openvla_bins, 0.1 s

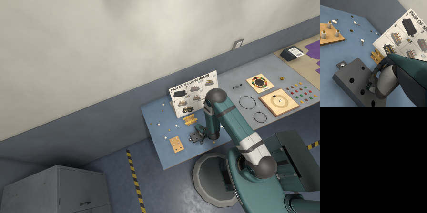R 314 210 1191, 13 48 87, -47 -74 48, 1, tips 18 34 106, 19 55 108, 7 45 62. Base. Camera 1205, -13 -48 -87

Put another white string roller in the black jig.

128 128 128 128 128 128 17 128 126 129 128 130 128 128 128 128 128 128 128
